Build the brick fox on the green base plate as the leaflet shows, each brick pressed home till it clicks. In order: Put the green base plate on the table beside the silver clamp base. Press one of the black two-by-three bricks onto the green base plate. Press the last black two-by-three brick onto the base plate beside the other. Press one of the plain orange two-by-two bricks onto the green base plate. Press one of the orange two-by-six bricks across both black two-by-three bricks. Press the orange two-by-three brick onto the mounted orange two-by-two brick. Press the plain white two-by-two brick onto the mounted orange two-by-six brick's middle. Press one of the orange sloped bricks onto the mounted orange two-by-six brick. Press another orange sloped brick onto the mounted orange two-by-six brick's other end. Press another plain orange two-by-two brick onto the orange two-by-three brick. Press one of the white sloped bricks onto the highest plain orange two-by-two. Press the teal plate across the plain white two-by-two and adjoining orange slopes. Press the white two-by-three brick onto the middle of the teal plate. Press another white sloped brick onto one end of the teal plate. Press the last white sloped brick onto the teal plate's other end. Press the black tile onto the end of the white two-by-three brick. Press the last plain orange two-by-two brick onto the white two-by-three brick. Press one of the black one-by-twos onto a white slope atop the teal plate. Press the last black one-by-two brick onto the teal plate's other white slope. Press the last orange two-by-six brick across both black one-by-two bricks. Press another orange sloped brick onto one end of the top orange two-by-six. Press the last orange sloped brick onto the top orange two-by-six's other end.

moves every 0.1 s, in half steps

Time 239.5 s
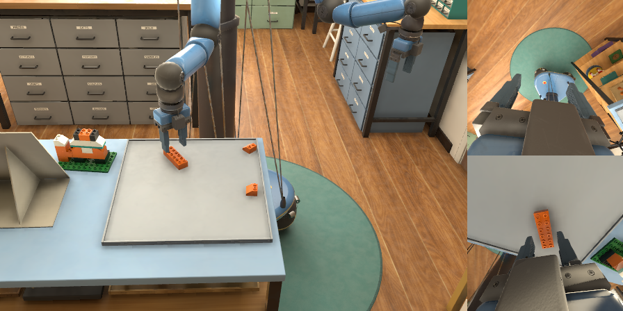C537 R464694520500600500419500441047e484639597 L644664585500600500426500433094e592629641

R500512500
R500506500
R500504500
hold
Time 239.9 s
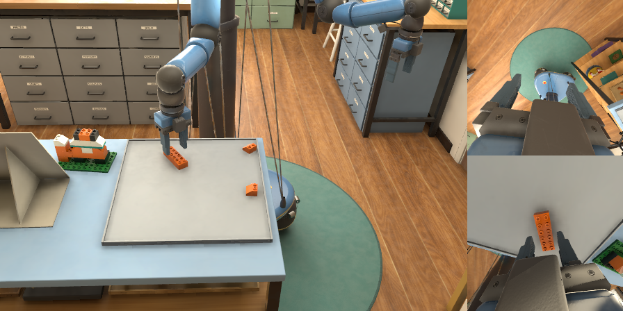C537 R465695520500600500419500441047e484639597 L644664585500600500426500433094e592629641

hold
R498510501
R498518501
R498524501
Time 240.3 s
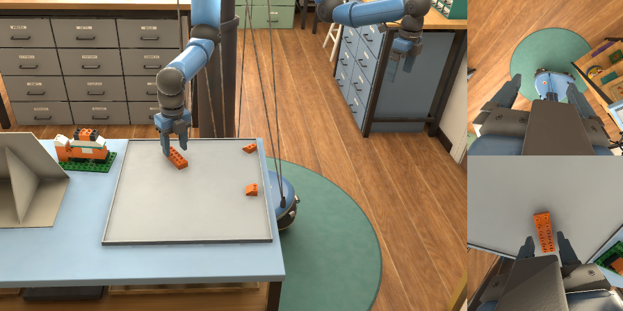C537 R464697520500600500419500441047e484639597 L644664585500600500426500433094e592629641

R500526500
R500526500
R500526500500500500474
R500520500
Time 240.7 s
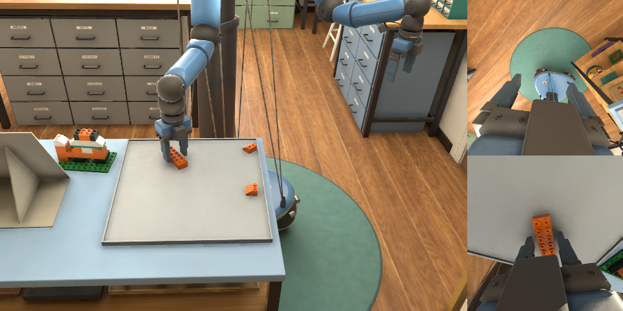C537 R464703520500600500419500441047e484639597 L644664585500600500426500433094e592629641

R500512500
hold
hold
R500502500500500500490
R500502500500500500490
R500502500500500500490
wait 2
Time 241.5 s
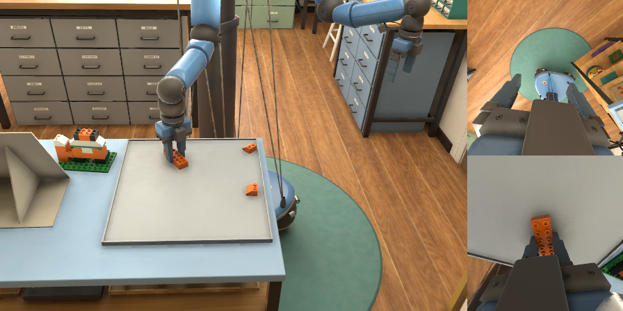C537 R464704520500600500419500441030e484639597 L644664585500600500426500433094e592629641

R500482500
R497460499
R483444500500496500500
R464434501500490500500
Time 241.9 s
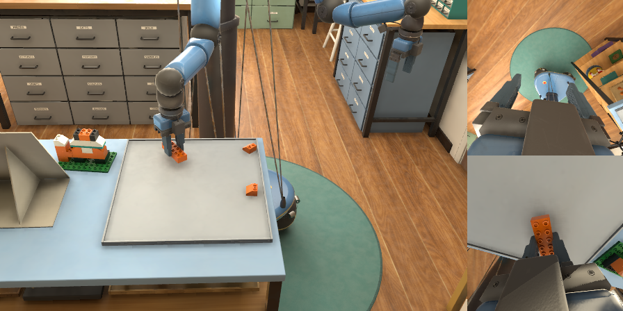C537 R463695520500600500420500440030e484639597 L644664585500600500426500433094e592629641

R441434499500482500500
R423442497502472499500
R416452497502466499500
R417458496501464502500
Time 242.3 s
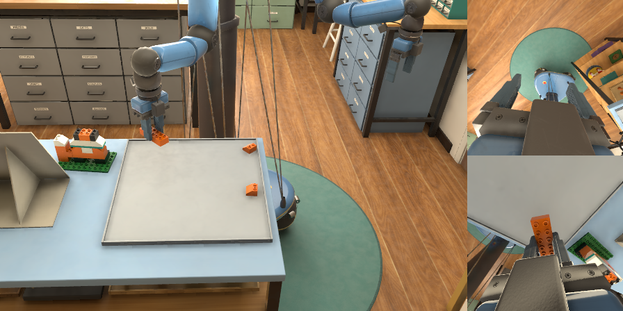C537 R448682519501600500433500426030e481639590 L644664585500600500426500433094e593629641

R421462498501464502500
R424464499501464502500
R427464500500464500500
R427466500500464500500
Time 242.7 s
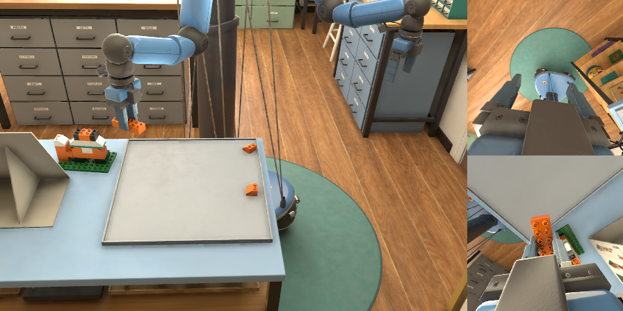C537 R431673519501600500456500410030e474637583 L644664585500600500426500433094e592629641

R424476499498464501500
R420486497499466503500
R413494497501466502500
R411500498500466500500
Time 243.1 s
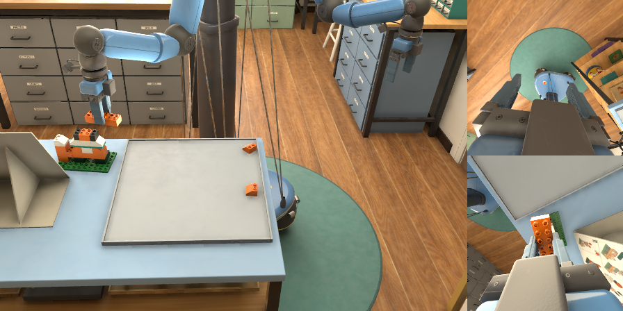C537 R413669519500600500482500402030e464633576 L644664585500600500426500433094e592629641

R426514498500478500500
R448528499499490503500
R474526501
R493518500
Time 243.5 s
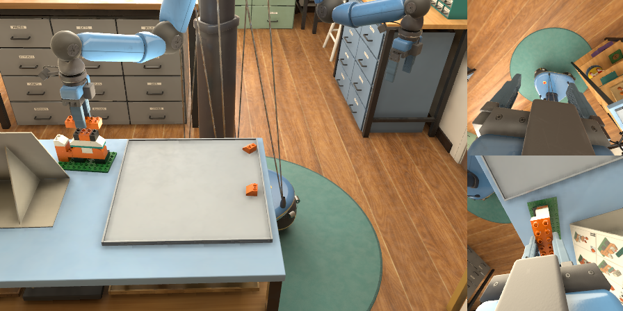C537 R401673518500600500493500400030e457631573 L644664585500600500426500433094e592629641

R502510499
R502508499
hold
hold
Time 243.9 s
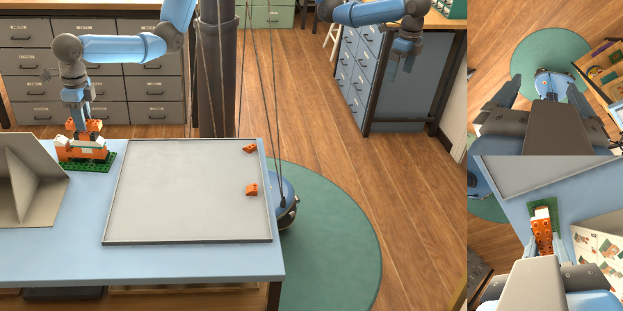C537 R401674518500600500493500400030e458631573 L644664585500600500426500433094e592629641

hold
hold
hold
hold
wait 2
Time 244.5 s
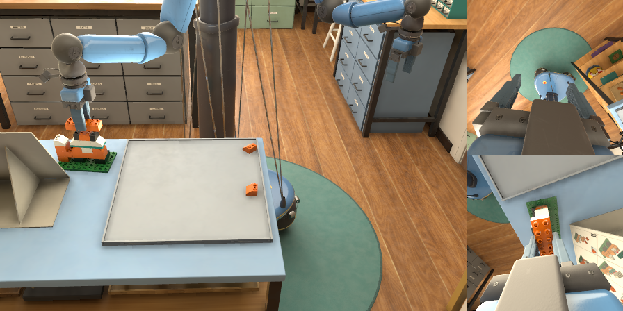C537 R401674518500600500492500400030e458631573 L644664585500600500426500433094e592629641

R501510502
R501516502
R501516502
R500514500
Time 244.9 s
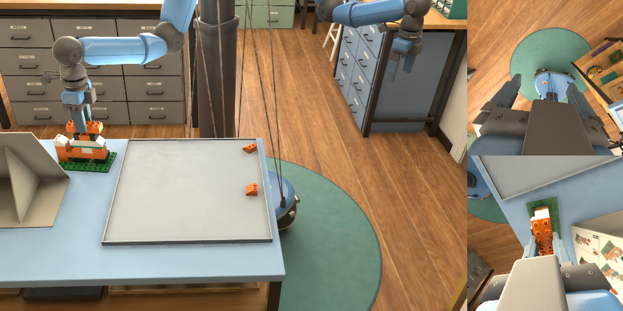C537 R401677518500600500492500400030e458631573 L644664585500600500426500433094e592629641

R500516500
R500516500
hold
hold
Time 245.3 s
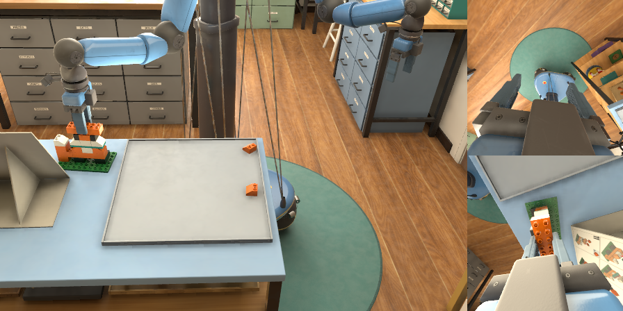C537 R401678518499600499492499400030e458631573 L644664585500600500426500433094e592629641

hold
R501518502
R501524502
R501530502
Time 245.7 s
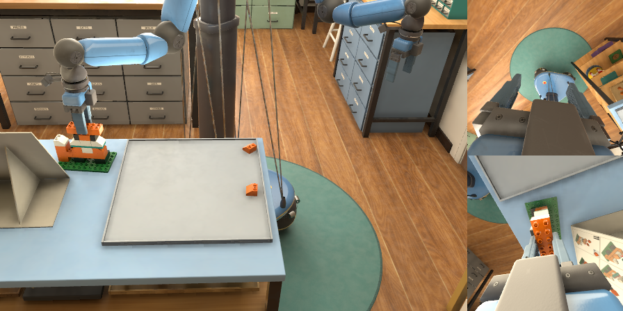C537 R401678518499600499492499400030e458631573 L644664585500600500426500433094e592629641

R501534502
hold
R501528502
R501518502
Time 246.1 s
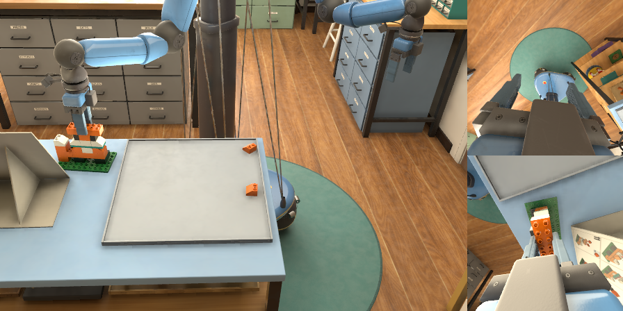C537 R401678518499600499493499400030e458631573 L645664585500600500426499433094e592629641

R501506502
R501504502
hold
hold
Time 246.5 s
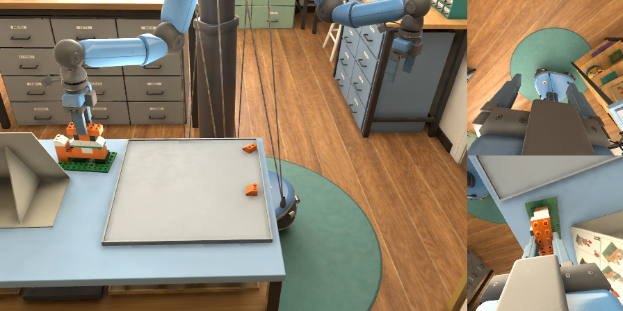C537 R401678518499600500492500400030e458631574 L644664585500600500426500433094e592629641

R501504502502500499510
R500504500502500499509
hold
hold
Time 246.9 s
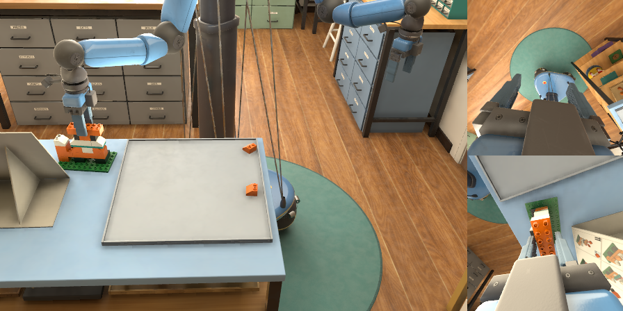C537 R401679518500600500492500400040e458631573 L644664585500600500426500433094e593629641

R498498501
R498482501
R503464501500500500508
R521456495
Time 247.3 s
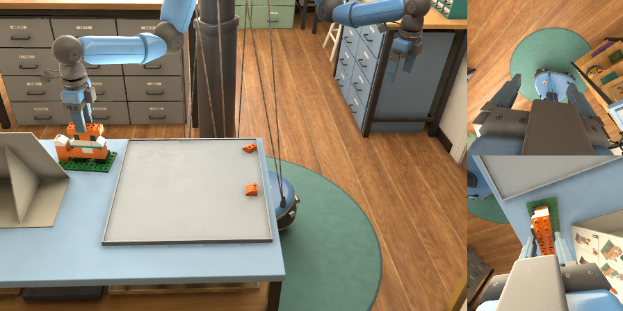C537 R401674519500600500492500400039e458631573 L644664585500600500426500433094e592629641

R543460488
R568474479
R591488474
R602502471
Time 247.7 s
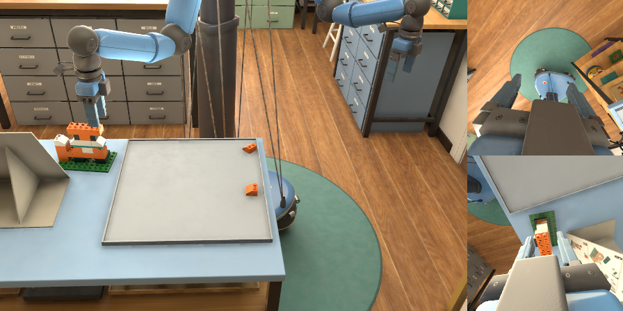C537 R415667514499600500492500400047e464633574 L644664585500600500426500433094e592629641

R602512471
R600516472499498498500
R599516471
R599520471
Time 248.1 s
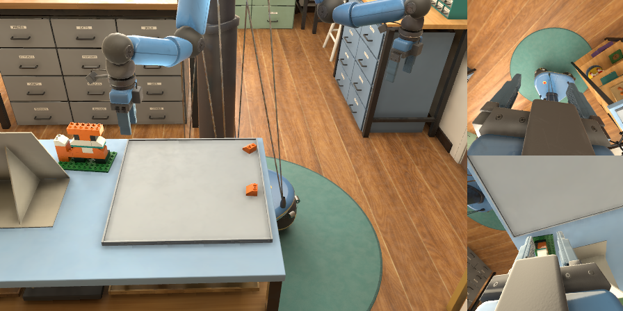C537 R438670508499600500493500400047e473635576 L644664585500600500426500433094e592629641

R600522472
R600524472
R600524470
R599524471
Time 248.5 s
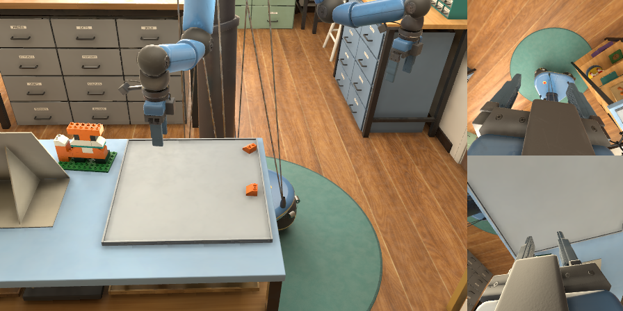C537 R460674502499600500493500400047e479636577 L644664585500600500426500433094e592629641

R600522472
R600522472499498498500
R599524471
R599524471
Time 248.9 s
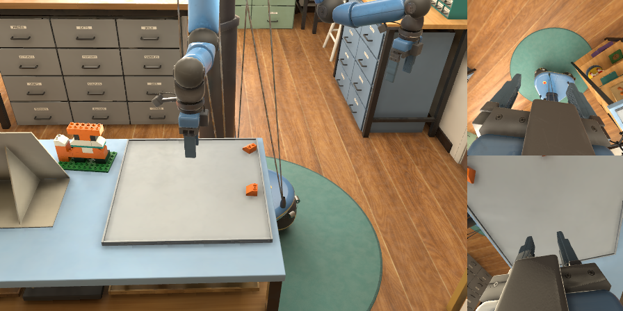C537 R482679496500600500494500400047e484636574 L644664585500600500426500433094e592629641

R600522470
R600522470
R599522471
R597528472
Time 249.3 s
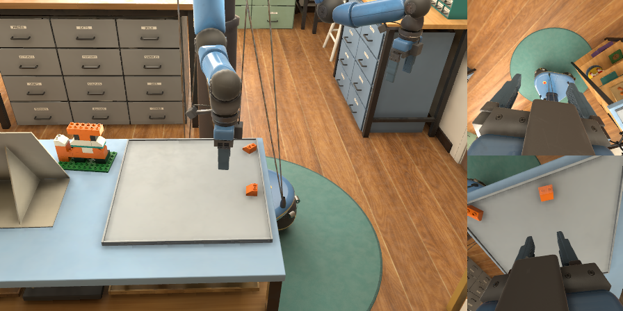C537 R505684489500600500494500400047e491633568 L644664585500600500426500433094e592629641

R591536474
R570542478
R546542485499498498500
R522534492
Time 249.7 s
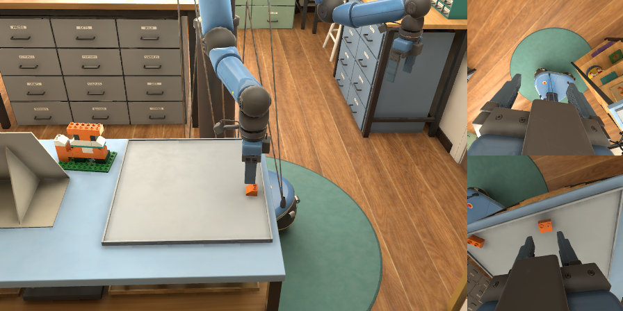C537 R520692485500600500495500400047e497630561 L644664585500600500426500433094e592629641

R505522497
R499510498
R497506499
hold
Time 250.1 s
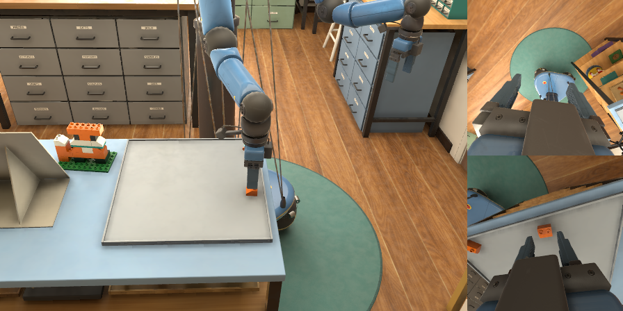C537 R521695484500600500495500400047e497630561 L644664585500600500426500433094e592629641

hold
hold
R500510500
R498518501
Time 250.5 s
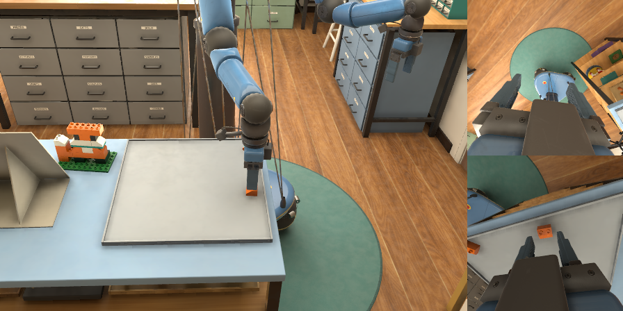C537 R521696485500600500495500400047e497630561 L644664585500600500426500433094e592629641

R498522501
R500524500
R500528500
R500526500500500500474
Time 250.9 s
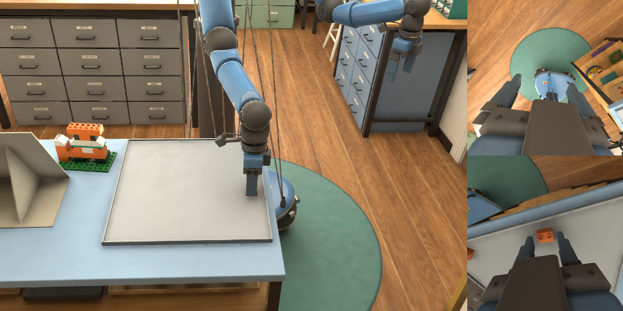C537 R521702485500600500495500400047e497629560 L644664585500600500426500433094e592629641

R500520500
R500512500
R500506500
hold
R500504500500500500490
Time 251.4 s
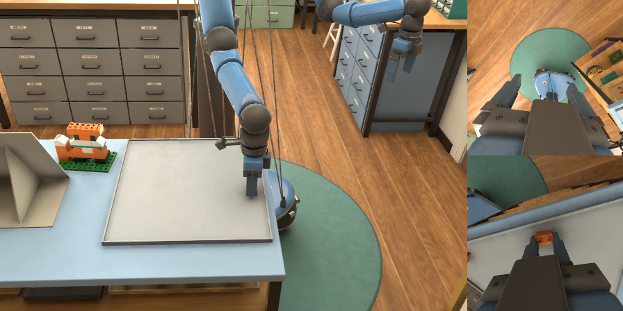C537 R521703485500600500495500400030e497629559 L644664585500600500426500433094e592629641

R500504500500500500490
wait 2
R500482500
R497460502
R482446505
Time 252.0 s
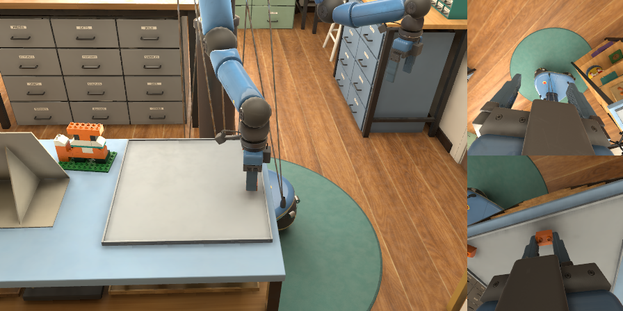C537 R520697485500600499495500400030e497630561 L644664585500600500426500433094e592629641

R461442510
R433450519
R411460525
R400468530
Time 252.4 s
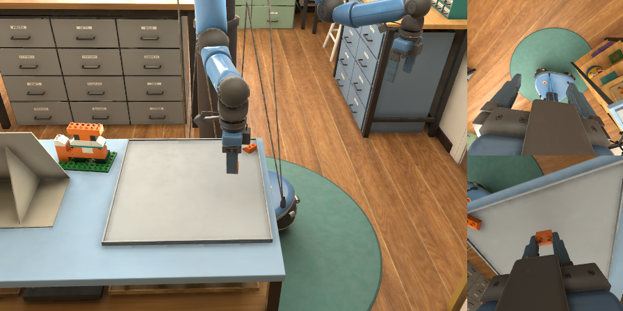C537 R504686489501600499495499400030e491633567 L644664585500600500426500433094e593629641

R395474531501502502500
R395478531
R395476531
R395476531
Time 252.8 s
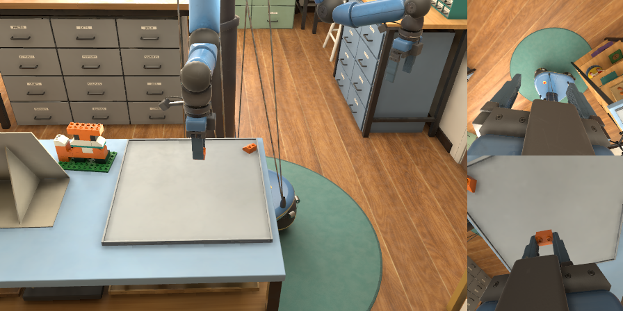C537 R482680496501600499494499400030e485636575 L644664585500600500426500433094e592629641

R395476531
R395476531
R395476531501502502500
R394476529
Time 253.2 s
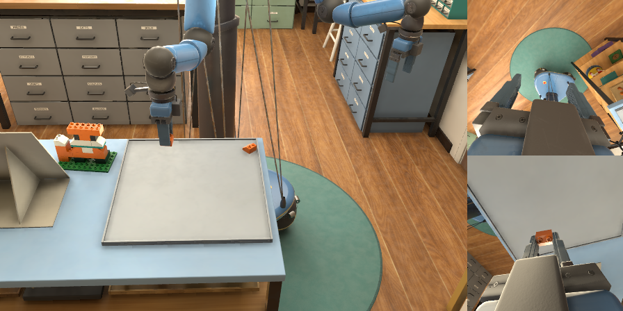C537 R459674503500600500493500400030e480636578 L644664585500600500426500433094e593629641

R394476529
R392480531
R392484531
R393488532
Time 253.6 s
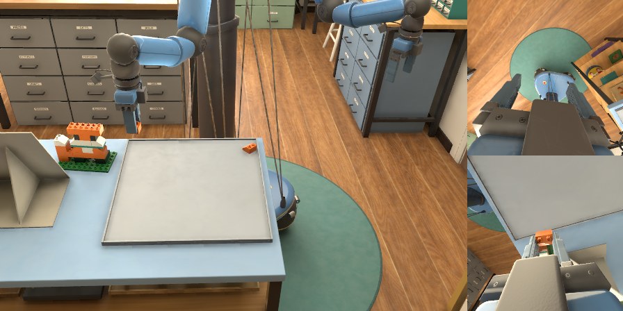C537 R436669510500600500493500400030e474636577 L644664585500600500426500433094e592629641

R392490531
R394492529501502502500
R401492529
R424496523
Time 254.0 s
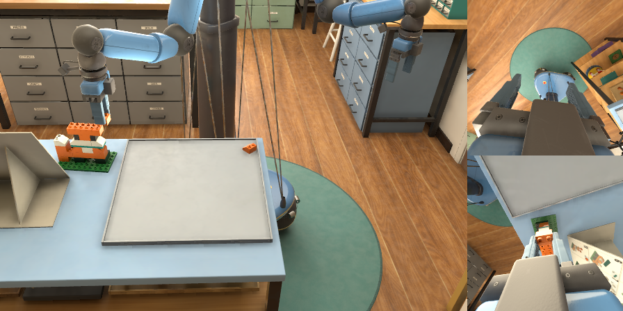C537 R414667516500600500492500400030e465633575 L644664585500600500426500433094e592629641

R447502515
R473508507
R492514503500500500500
R500512500
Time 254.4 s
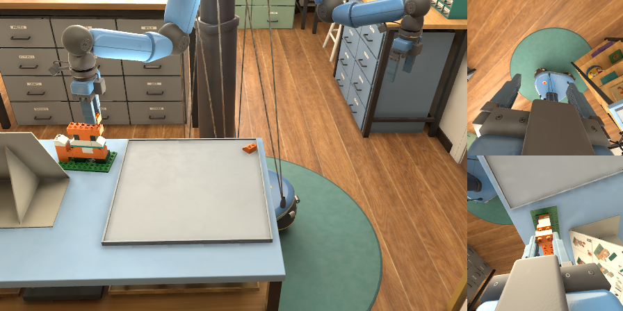C537 R409669518500600500493500400030e461632574 L644664585500600500426500433094e592629641

hold
R500504500
hold
hold
hold
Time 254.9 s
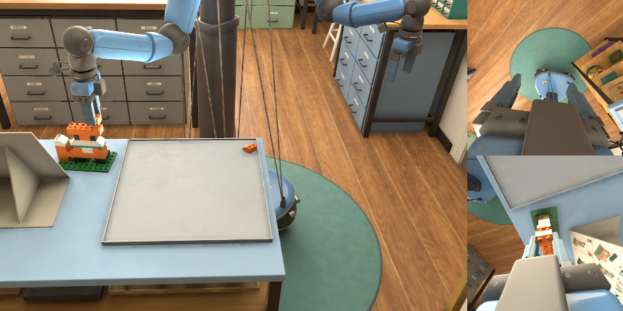C537 R409669518500600500493500400030e461632574 L644664585500600500426500433094e592629641

hold
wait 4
R500510500
R501516502
R501516502
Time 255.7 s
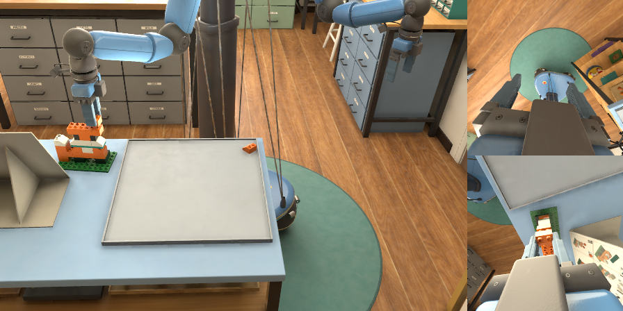C537 R409671518500600500493500400030e462633574 L644664585500600500426500433094e592629641

R498514501
R498516501
R500518500
R500520500
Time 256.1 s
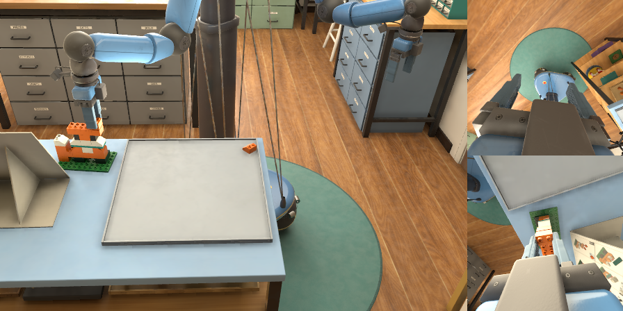C537 R409673518500600500493500400030e462633575 L644664585500600500426500433094e592629641

R500520500
R500518500
hold
R500510500
R500504500
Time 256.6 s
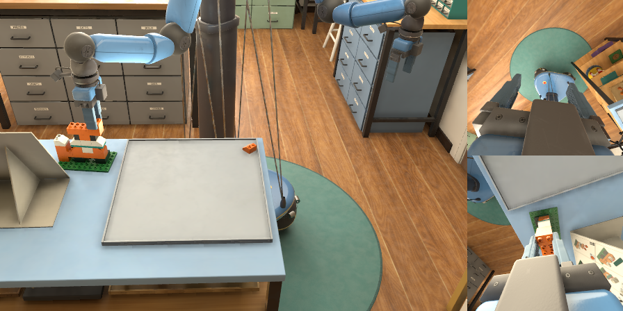C537 R409673518500600500493500400030e462633575 L644664585500600500426500433094e592629641

hold
hold
hold
R500504500500500500510
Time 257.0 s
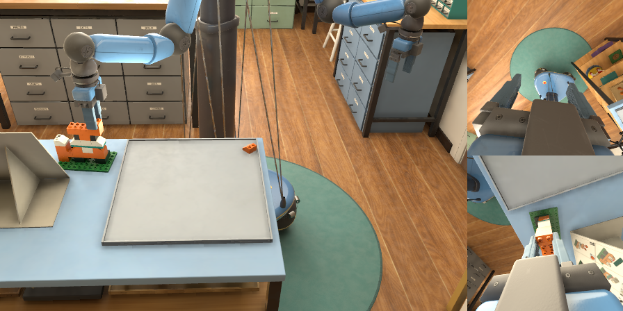C537 R409673518500600500493500400030e462633575 L644664585500600500426500433094e592629641

R500504500500500500509
hold
hold
R500498500
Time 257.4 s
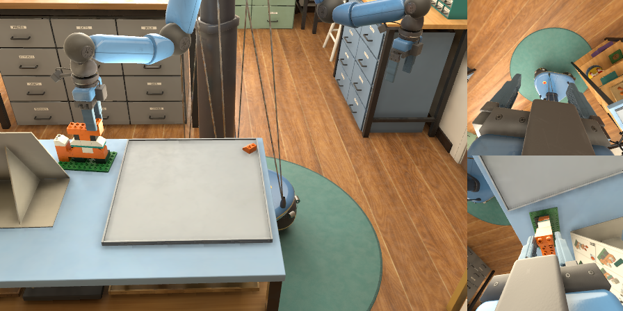C537 R409674518500600500493500400039e462633575 L644664585500600500426500433094e592629641

R500484500
R501470502500500500508
R511472502498500501500
R524484503497502502500
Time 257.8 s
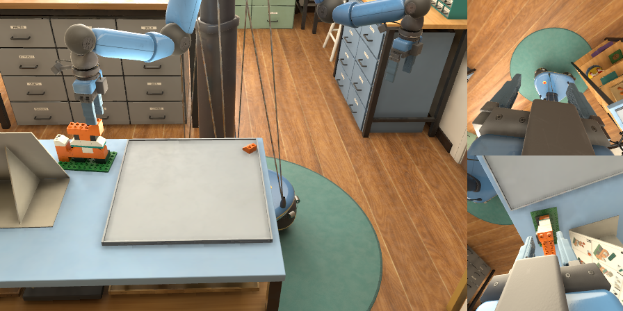C537 R411668518499600499492499400047e462633575 L644664585500600500426500433094e592629641

R548496506497506502500
R572502509497510502500
R583504511497514502500
R586508511496516501500
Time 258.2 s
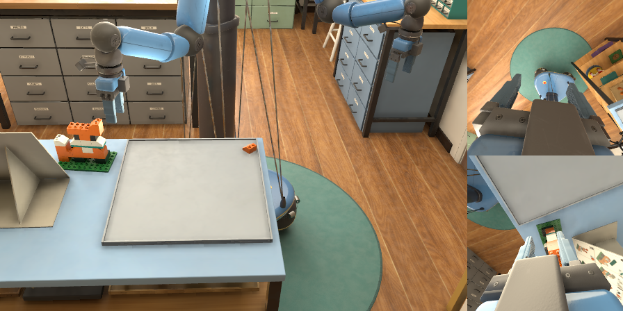C537 R426668520497600496484496401047e472636582 L644664585500600500426500433094e592629641

R590520514499518498500
R593530516504518495500
R596528516505520494500
R598520515504522495500
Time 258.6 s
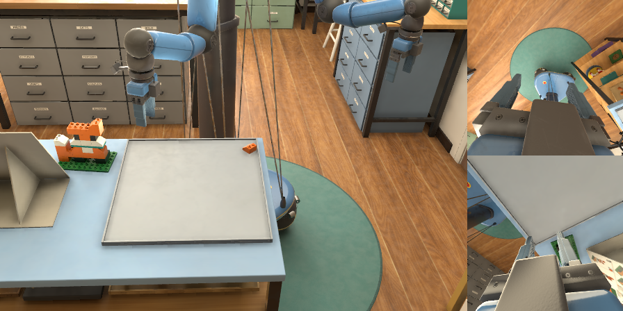C537 R447673524499600499469498405047e481639592 L644664585500600500426500433094e592629641

R601510516503522498500
R602506514503524498500
R602510514501524497500
R600516514499522498500
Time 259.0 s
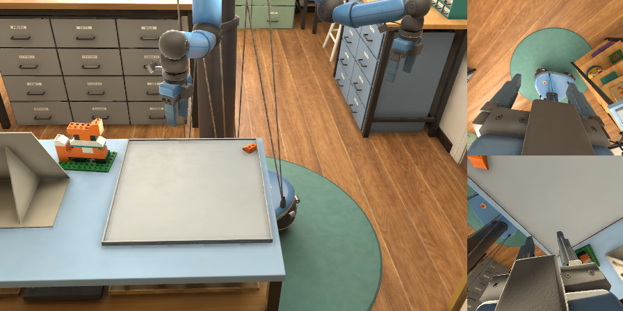C537 R470674527499600500453499412047e485639601 L644664585500600500426500433094e592629641

R600522514499522498500
R598526512501522497500
R598528512501522497500
R598528512499520498500
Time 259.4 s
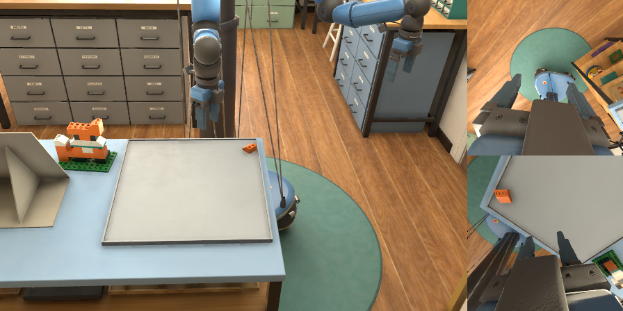C537 R492679530499600500439499421047e484639607 L644664585500600500426500433094e592629641

R600528514499520498500
R600530514501518497500
R598536512501514497500
R590542511501512497500
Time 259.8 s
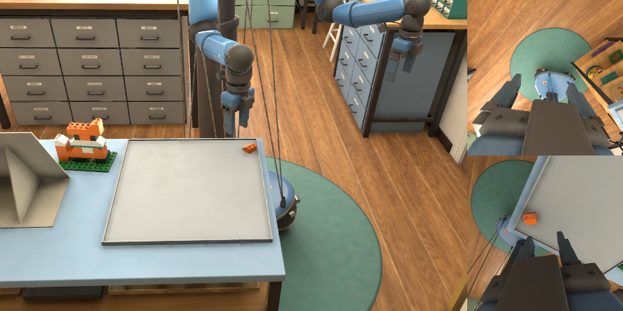C537 R513686533499600500429499429047e482639607 L644664585500600500426500433094e592629641

R569546508
R545544505
R523534501
R506522498
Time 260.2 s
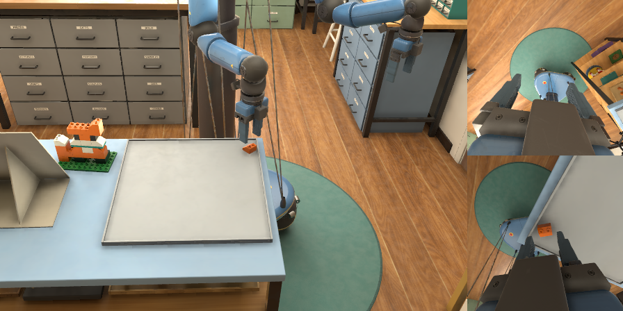C537 R521694534500600500428500431047e482639604 L644664585500600500426500433094e592629641

R501512497
R500508500
hold
hold
hold
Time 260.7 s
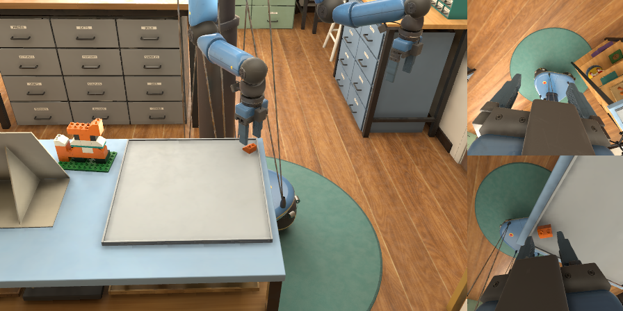C537 R521695534500600500428500431047e482639604 L644664585500600500426500433094e592629641

R500510500
R498518501
R499522503
R499526503
